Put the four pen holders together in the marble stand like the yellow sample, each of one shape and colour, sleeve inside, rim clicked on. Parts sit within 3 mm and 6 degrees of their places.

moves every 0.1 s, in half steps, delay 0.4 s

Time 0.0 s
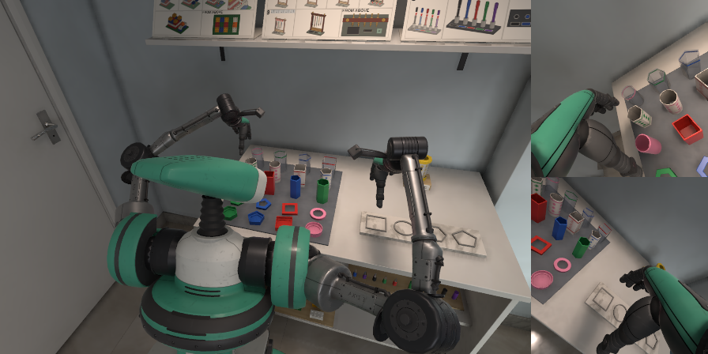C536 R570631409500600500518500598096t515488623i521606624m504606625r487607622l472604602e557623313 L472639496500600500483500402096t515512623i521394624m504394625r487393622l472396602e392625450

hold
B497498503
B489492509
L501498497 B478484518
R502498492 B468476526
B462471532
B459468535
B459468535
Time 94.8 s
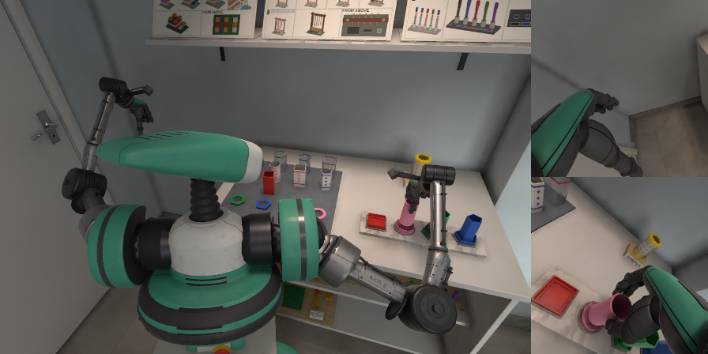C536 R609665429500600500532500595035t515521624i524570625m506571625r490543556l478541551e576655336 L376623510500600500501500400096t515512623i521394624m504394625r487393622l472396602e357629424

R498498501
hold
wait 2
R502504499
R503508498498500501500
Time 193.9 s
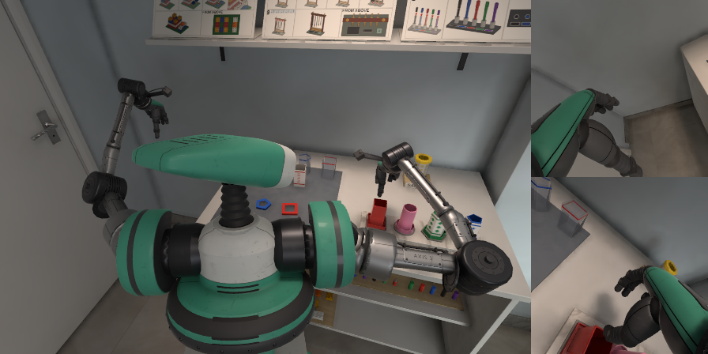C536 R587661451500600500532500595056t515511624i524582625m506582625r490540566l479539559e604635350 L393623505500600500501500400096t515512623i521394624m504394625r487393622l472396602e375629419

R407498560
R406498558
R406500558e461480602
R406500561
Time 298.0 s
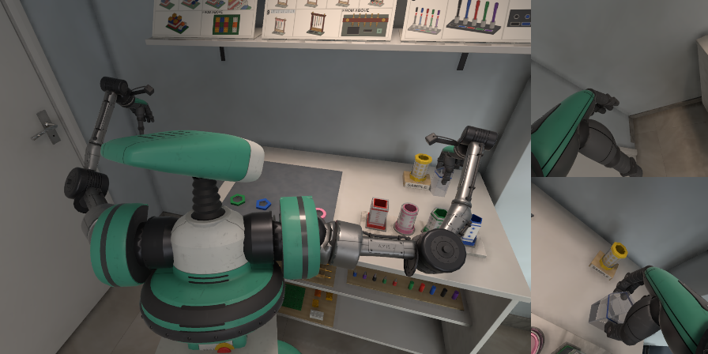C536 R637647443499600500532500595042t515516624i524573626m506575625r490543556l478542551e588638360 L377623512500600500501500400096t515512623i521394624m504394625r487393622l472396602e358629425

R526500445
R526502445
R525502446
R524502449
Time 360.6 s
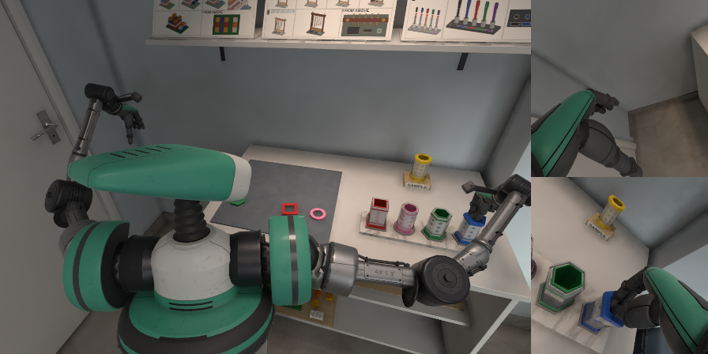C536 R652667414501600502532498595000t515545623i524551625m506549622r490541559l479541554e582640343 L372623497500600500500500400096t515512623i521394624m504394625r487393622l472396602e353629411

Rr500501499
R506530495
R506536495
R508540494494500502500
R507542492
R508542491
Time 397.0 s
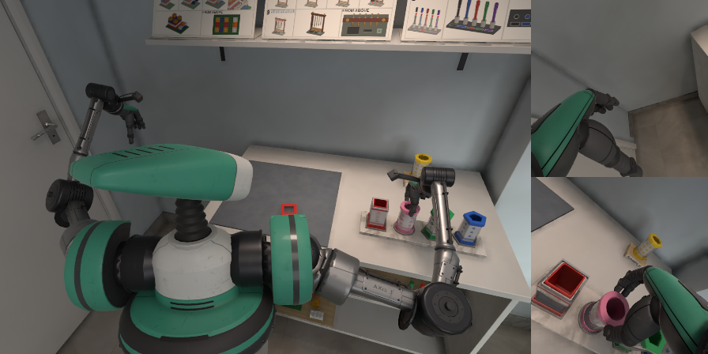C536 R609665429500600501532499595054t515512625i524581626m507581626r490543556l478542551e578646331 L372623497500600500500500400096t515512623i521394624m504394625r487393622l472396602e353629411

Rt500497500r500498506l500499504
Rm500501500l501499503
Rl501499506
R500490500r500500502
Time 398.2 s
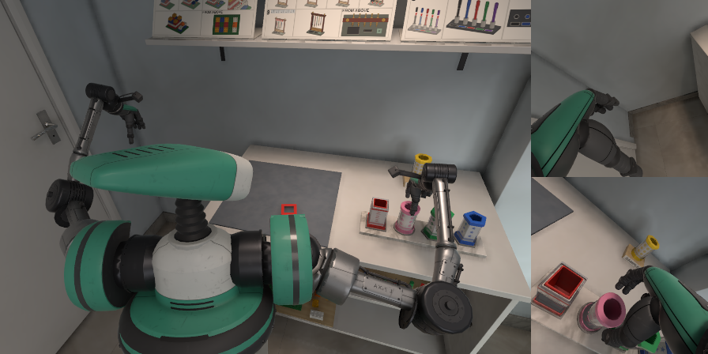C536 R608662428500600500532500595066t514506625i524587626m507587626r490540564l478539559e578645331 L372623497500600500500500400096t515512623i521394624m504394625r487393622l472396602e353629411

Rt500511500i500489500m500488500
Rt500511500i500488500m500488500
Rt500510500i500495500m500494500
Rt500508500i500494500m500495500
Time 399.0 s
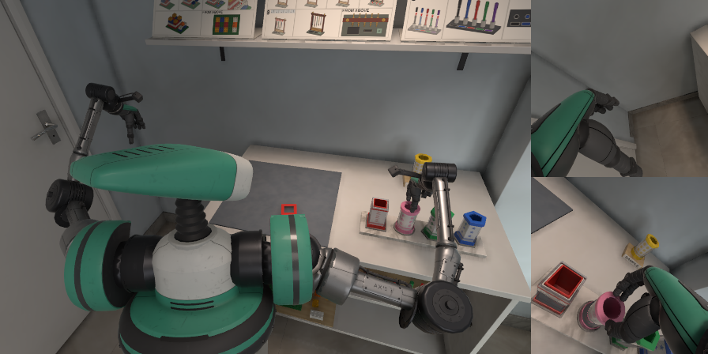C536 R609662428500600500533500594036t515521625i524572626m507572626r490540566l479539559e578645331 L372623497500600500500500400096t515512623i521394624m504394625r487393622l472396602e353629411

Rt500505500i500495500m500495500
Rt500504500m500495500
Rt500505500i500495500
Rt500505500i500494500m500495500
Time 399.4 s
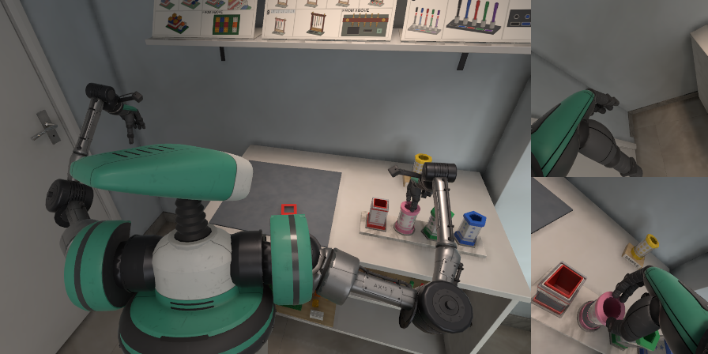C536 R609662428500600500533500594028t515525624i524568625m507568625r490540565l479539559e578645331 L372623497500600500500500400096t515512623i521394624m504394625r487393622l472396602e353629411

Rt500504500i500495500m500495500
Rt500505500i500494500m500495500
Rt500505500i500494500m500495500
Rt500505500i500494500m500495500
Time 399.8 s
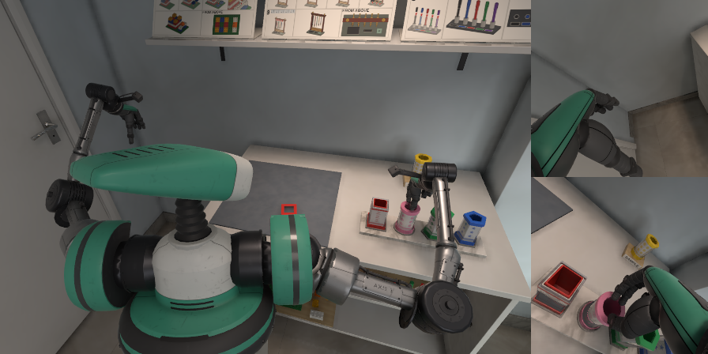C536 R609662428500600500533500594019t515530624i524564626m507563625r490540566l479539559e578645331 L372623497500600500500500400096t515512623i521394624m504394625r487393622l472396602e353629411

Rt500505500i500494500m500495500
Rt500505500i500495500m500495500
Rt500505500m500495500
Rt500502499i499497499m500499499
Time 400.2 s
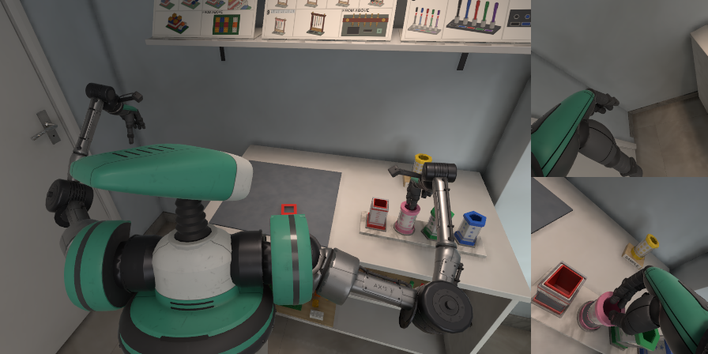C536 R609662428500600500533500594007t515535625i524556626m507557625r490540566l479539559e578645331 L372623497500600500500500400096t515512623i521394624m504394625r487393622l472396602e353629411

Rt500507498i499496498m499496498r500500499
Rt501511496i498494497m499495497r500500497l500500498
Rt501512496m499494498l501500497
R500502500t500504499i499498500m500498500r500500497
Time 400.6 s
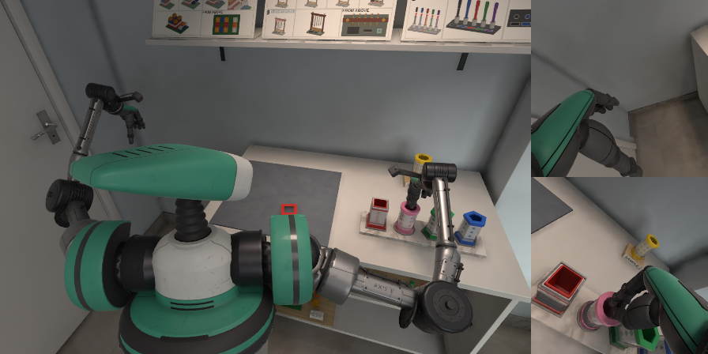C536 R609662428500600500533500594000t515540625i524551626m507552626r490540566l479539559e578645331 L372623497500600500500500400096t515512623i521394624m504394625r487393622l472396602e353629411

R500508497r500500497l501501498
R500514497r500500497l500500498
R500516497t501503499i500498499r500501498l500501498
R499518498m500499499l500500499
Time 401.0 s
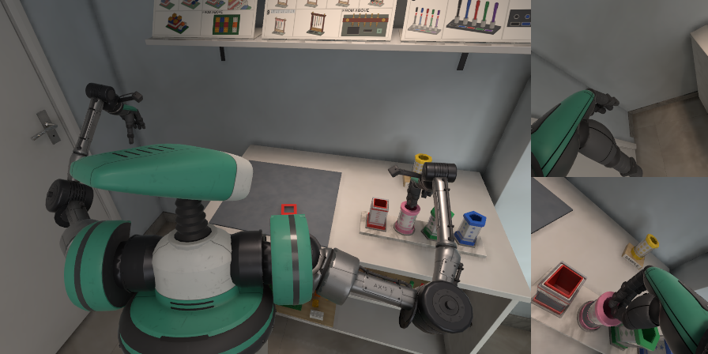C536 R609662428500600500533500594000t515543624i523550625m506550625r490540564l479539557e578645331 L372623497500600500500500400096t515512623i521394624m504394625r487393622l472396602e353629411

R499518498r499501501l500500501
R500518497
R501522494t501509497i499498499m500497499
R501526494t502514495i498495498m500495498r500501498l500500499
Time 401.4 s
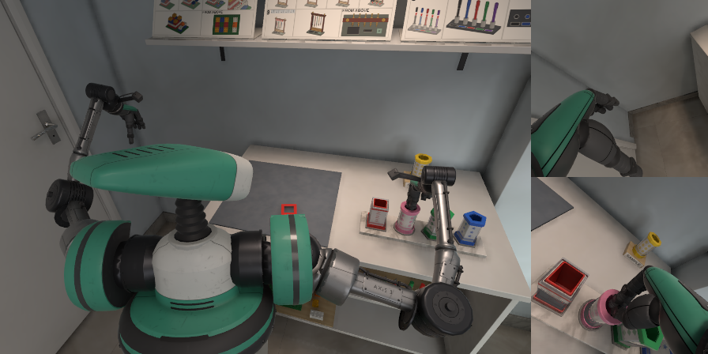C536 R609665428500600500533500594000t515541624i523549625m506550625r491540561l479540555e578645330 L372623497500600500500500400096t515512623i521394624m504394625r487393622l472396602e353629411

R504530495497500502500l500501498e496508495
R504532495t501510497i499496498m500497499r500501497e495512494
R504532495t501507498i499497499m500499500r500501497l500501498
R504532495t500504499i500497499m500502501r500500499l501500499
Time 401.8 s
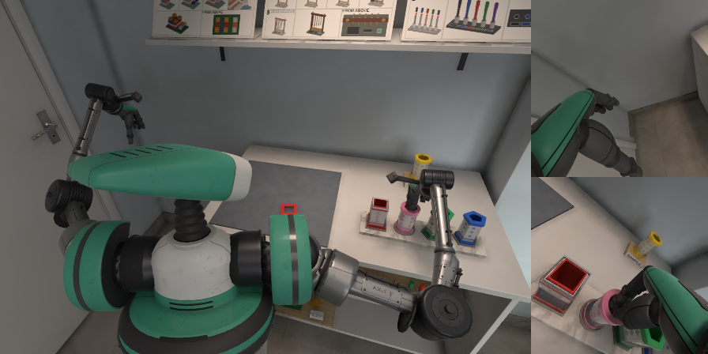C536 R608667428501600501533499595000t515543624i523549625m506548624r490541562l479540556e577646329 L372623497500600500500500400096t515512623i521394624m504394625r487393622l472396602e353629411

Rt500501499i500498499m500503501r500499502l501499501
Rt500501500i500498499r500499504l501499503
R506530495
Ri499498499r500499503l500499503
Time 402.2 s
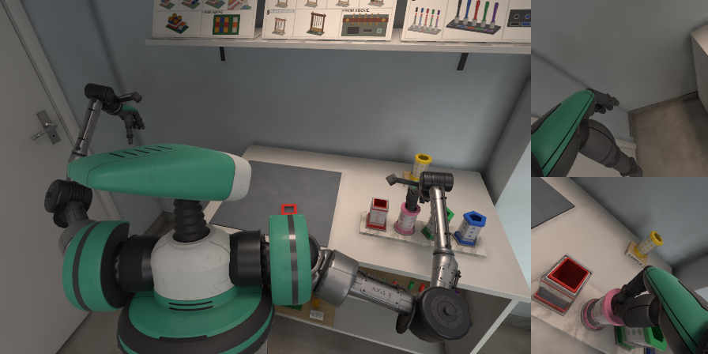C536 R608668428501600502532498595000t516545624i524550626m506546624r490542558l478541553e577647329 L372623497500600500500500400096t515512623i521394624m504394625r487393622l472396602e353629411

R506532495t500499500i499499499m500504501r500499503
R507538492
R507542492r500500502l500500502
R507544492t500502499i499497499m500502501
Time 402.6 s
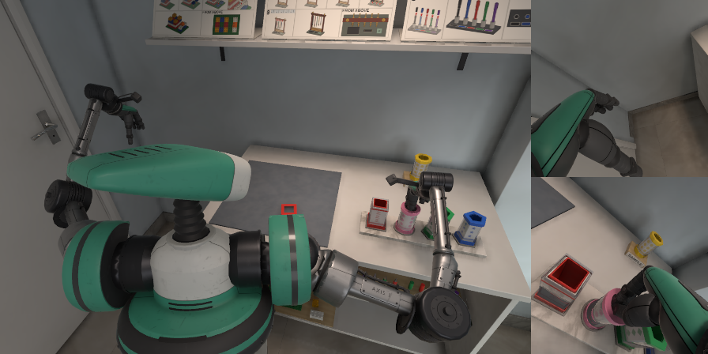C536 R608668428501600502532498595000t516545624i524551626m506546624r490541562l479540556e577647329 L372624497500600500500500400096t515512623i521394624m504394625r487393622l472396602e353629411

Rt500503499r500500499l501500500
hold
R507506502498500501500
Rt500501499l500500499
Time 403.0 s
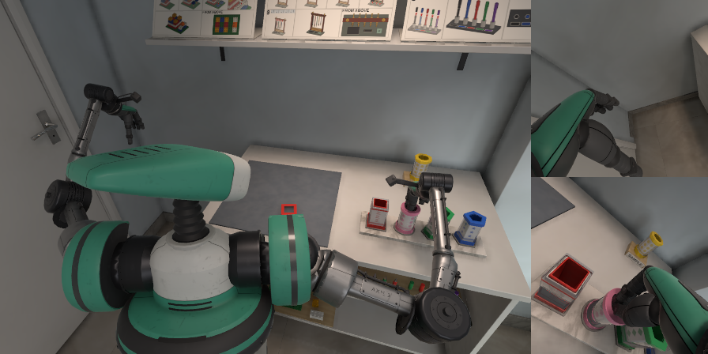C536 R608668428502600502532497595000t515546624i524551626m506546623r490540565l478539558e577647328 L371623497500600500500500400096t515512623i521394624m504394625r487393622l472396602e353629411

hold
Rt500502499
Rt500504499 L500500500
Rt500505499i499497499m500502501r500501499
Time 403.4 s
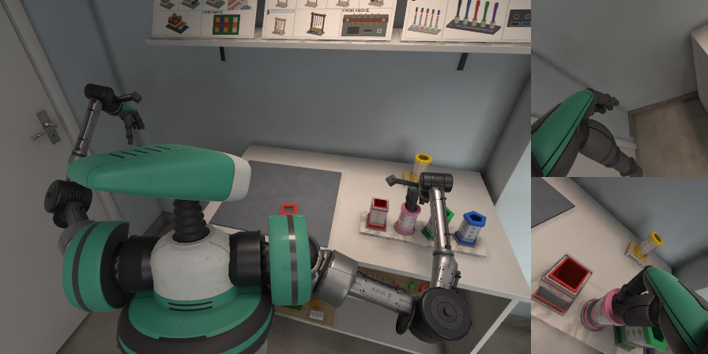C536 R608668428502600502532497595000t516545624i524551626m506546623r490540564l479539558e577647328 L372624497500600500500500400096t515512623i521394624m504394625r487393622l472396602e353629411

Rl500501499
R502504496497500502500t500503499m500503501
R502502496495502504500t500501499i499498499
R500498497r500500501l501499501
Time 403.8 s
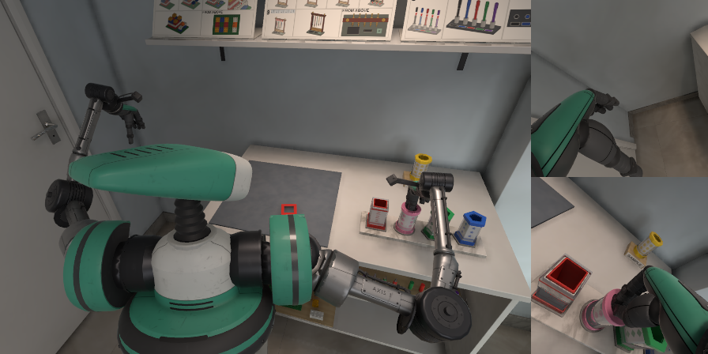C536 R609668428502600502532497595000t516545624i524550626m506545623r490540564l479539557e577646328 L372623497500600500500500400096t515512623i521394624m504394625r487393622l472396602e353629411

R500492500t500503499i499497499
R501480502498500501500t500505498i499496498m500502500
R501474502t500507497m500500499r500500498l500501499
R500474503t501509497i499496498m500498499r500500497l500501498
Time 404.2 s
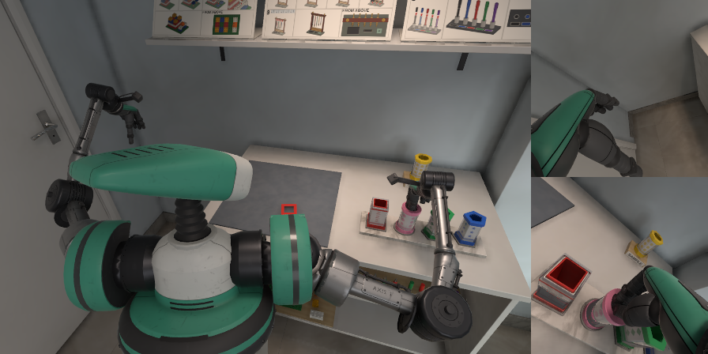C536 R609668428500600501533499594000t515545624i524551626m506546623r490541563l478540556e577646329 L372623497500600500500500400096t515512623i521394624m504394625r487393622l472396602e353629411

R500482503t501511496i498496498m500497499l500500498
R500490500r500500497l500500498
Rt501509497i499497498m500498499r500501498l500501498
R500500500i499496498
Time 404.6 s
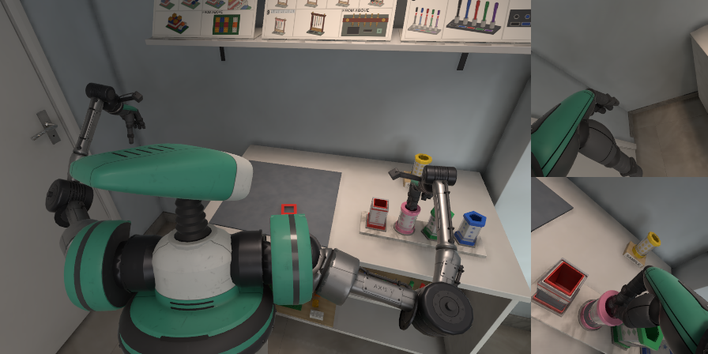C536 R609664428500600500533500594000t515544624i524549625m506548624r490541563l479540557e578645330 L372623497500600500500500400096t515512623i521394624m504394625r487393622l472396602e353629411

Rr499501499
Rt501507498i499497499m500499500r499501498l500501498
Rt500501499i500501500m500502501r500500499l500500499
Rr500499502l501499501
Rt499501499i501501500m500502501r500499504l501498503
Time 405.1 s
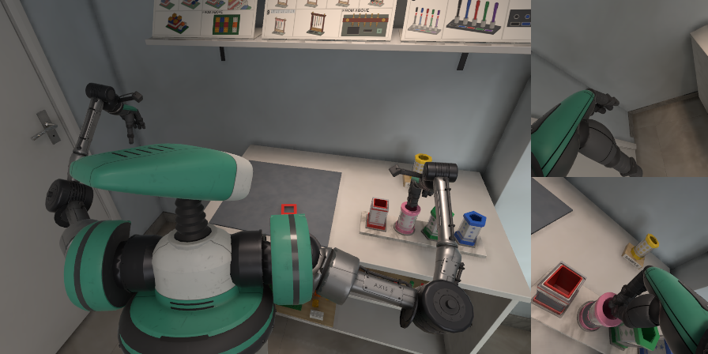C536 R609662428500600500533500594000t515544624i524549625m506548624r490542559l479541554e578644331 L372623497500600500500500400096t515512623i521394624m504394625r487393622l472396602e353629411

Rt499502499l501499503
Rt499503499
Rt499502499i500501500
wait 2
Rt499503499m500501500
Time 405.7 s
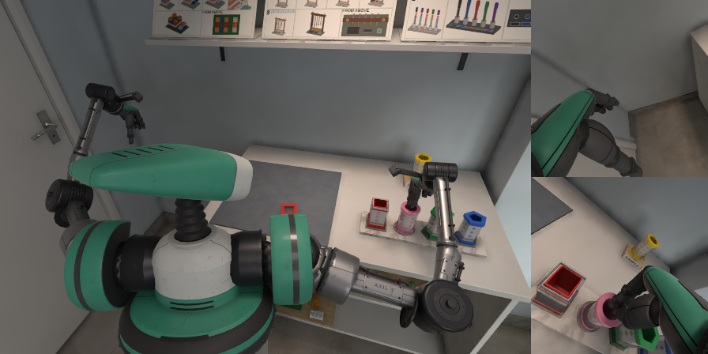C536 R609662428500600500533500594000t515542624i524549625m505549625r490541562l479540556e578644331 L372623497500600500500500400096t515512623i521394624m504394625r487393622l472396602e353629411

hold
R500498500t499501499i501503500m500503501
R500490500t498487501i503517503m500517503r500500501l500500501
R497482500t498468501i505532503m500533503r500500502l500500502
R491474502t500462500i502536501m500533501
R476474505500498500500i500528499m500526499r500500502l500500502
R449482516t501486499i498519497r500500502e503500510
R423496524500496500500i498508498e503500510
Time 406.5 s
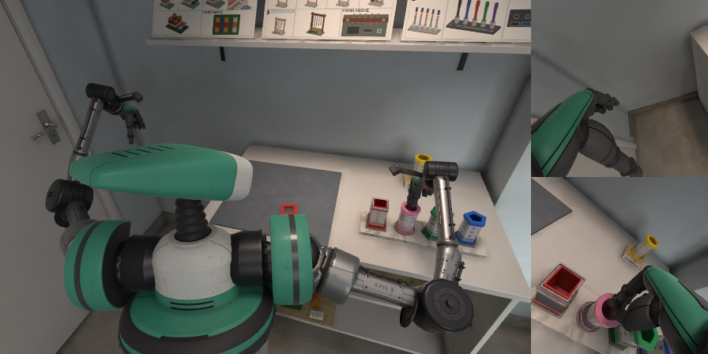C536 R609661428500600500533500594004t514537624i525555627m505558626r490541562l479540556e578644331 L372623497500600500500500400096t515512623i521394624m504394625r487393622l472396602e353629411

R406510529500496500500i498502498r500499501l500499501e502498506
R397520531500494500500r500499501e503498510
R396522532500492500500t501501500i499499499m501499499
R396524532501492502500l501500500
